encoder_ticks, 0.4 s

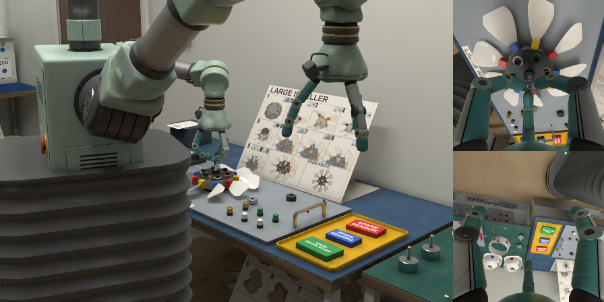R joints -17 133 25 111 -79 94 95, 389 -347 343, 0 0 -100, 0 100 0, 142, tips 0 -82 147, 71 41 147, -71 41 147. L joints 90 66 -99 117 -124 99 62, 417 342 99, 0 0 -100, 75 66 0, 18, tips 0 18 132, 13 -8 132, -15 -9 133. Torso joints 355. Base. Camera -135 -1200 584, 34 90 -27, 93 -36 0
1859,3557,2330,3311,1150,3113,3125,142,0,-82,147,71,41,147,-71,41,147,3075,2796,926,3374,638,3175,2754,18,0,18,132,13,-8,132,-15,-9,133,355,0,0,2048

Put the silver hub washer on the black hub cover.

1859,3557,2330,3311,1150,3113,3125,142,0,-82,147,71,41,147,-71,41,147,3075,2792,926,3373,635,3176,2757,3,0,16,131,11,-7,131,-11,-6,131,355,0,0,2048
